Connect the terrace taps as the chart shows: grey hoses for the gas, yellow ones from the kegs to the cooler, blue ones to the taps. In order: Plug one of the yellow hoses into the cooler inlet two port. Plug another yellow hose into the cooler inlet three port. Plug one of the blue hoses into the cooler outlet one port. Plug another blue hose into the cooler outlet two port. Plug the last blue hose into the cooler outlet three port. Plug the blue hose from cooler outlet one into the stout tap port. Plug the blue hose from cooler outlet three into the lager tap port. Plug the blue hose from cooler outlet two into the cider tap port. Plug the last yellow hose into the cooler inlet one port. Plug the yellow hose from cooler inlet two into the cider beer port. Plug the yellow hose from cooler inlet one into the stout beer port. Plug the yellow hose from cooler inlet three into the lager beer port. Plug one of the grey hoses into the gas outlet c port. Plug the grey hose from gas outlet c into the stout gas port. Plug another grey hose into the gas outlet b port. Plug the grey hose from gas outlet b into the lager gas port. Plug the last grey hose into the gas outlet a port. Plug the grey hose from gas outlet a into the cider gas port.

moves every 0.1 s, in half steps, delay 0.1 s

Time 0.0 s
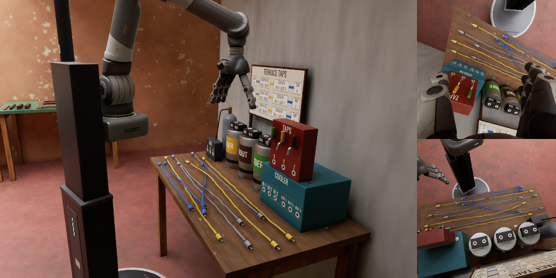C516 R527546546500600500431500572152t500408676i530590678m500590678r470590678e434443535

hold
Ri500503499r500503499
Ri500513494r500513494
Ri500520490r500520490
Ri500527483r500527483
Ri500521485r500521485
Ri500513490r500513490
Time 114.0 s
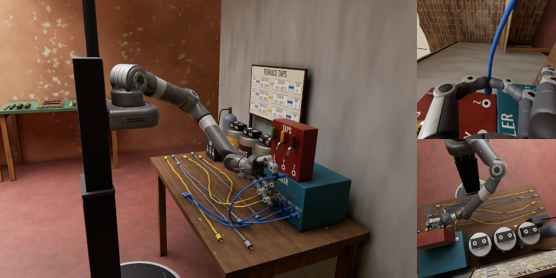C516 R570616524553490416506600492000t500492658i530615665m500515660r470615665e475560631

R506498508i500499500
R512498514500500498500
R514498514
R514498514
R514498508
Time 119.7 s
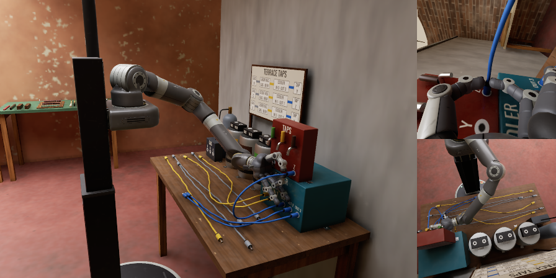C516 R579616529554490417500599489011t500483658i530622659m500517660r470618662e479559628

R478502524
R457502537t500499500i500501499m500499500r500501499
R427506541
R399508537502500502500i500502498
R388508532506502510500
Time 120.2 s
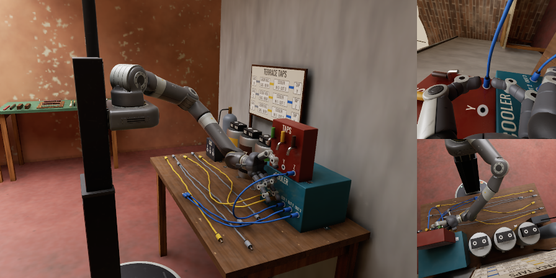C516 R570617536555491417500599489018t500478657i530623659m500520660r470625657e471557635

R388510528510504520500
R408516529516506534500
R430518531521506544500
R444520533523508550500
R444520533525508552500
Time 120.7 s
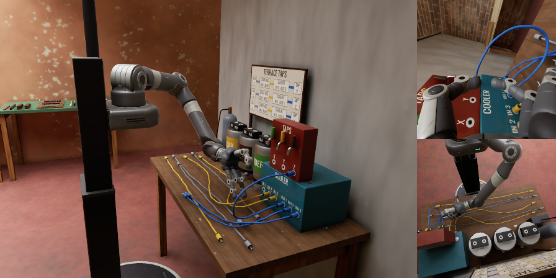C516 R543621545553514416476597501018t500478658i530623659m500519660r470625657e458537647

R444520533525506550500
R444520533525504550500
R446520533527502552500
R446520533527498550500
R444522533527490548500
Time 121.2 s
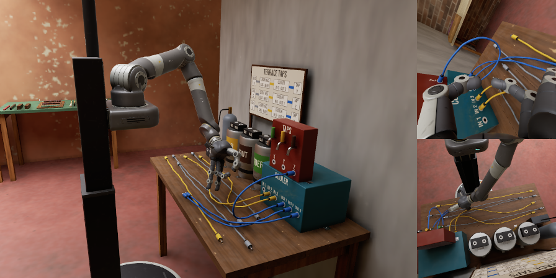C516 R525628556531558424430568523018t500478658i530623659m500519660r470625657e472497634

R444522535529484546500
R444522533531480544500
R448522531531476540500
R460518525526478530500
R470512520520482522500
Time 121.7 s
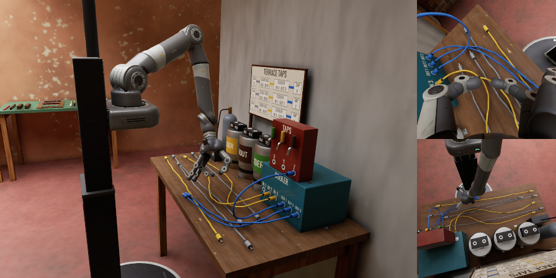C516 R510634565516582445408532521018t500478658i530623659m500519660r470625657e479482620

R474510516518484518500
R476512514518484516500
R476512514516482514500
R478510514516480514500
R476510514518480512500
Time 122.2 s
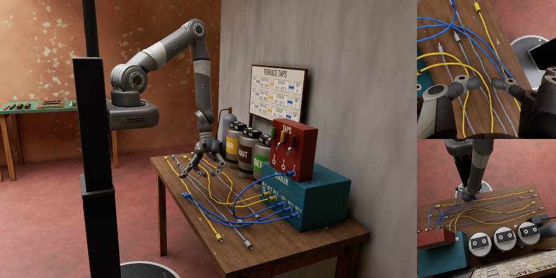C516 R503638570509592461401513508018t500478658i530623659m500519660r470625657e482478614

R476510514518480512500
R476510514516480512500
R478510514516482512500
R478510514516482512500
R476510514518478512500
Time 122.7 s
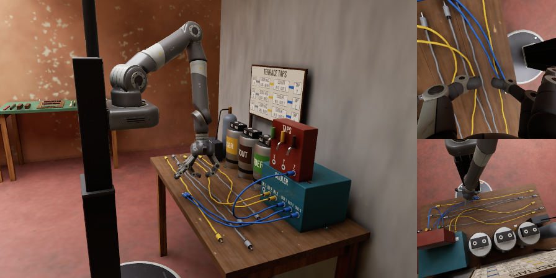C516 R495641575503598478401500488018t500478658i530623659m500519660r470625657e477482621

R468514520524470516500
R460520525530464520500
R458522525534462522500
R458524525534462522500
R464530523530466518500
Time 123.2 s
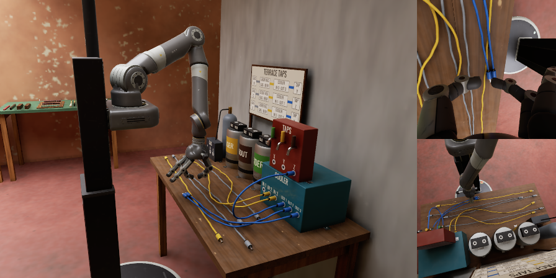C516 R486645581491600499409491460018t500478658i530623659m500519660r470625657e481487621

R470536520522474516500
R482540512512486510500
R496538504506494504500
R500522500
R500508500
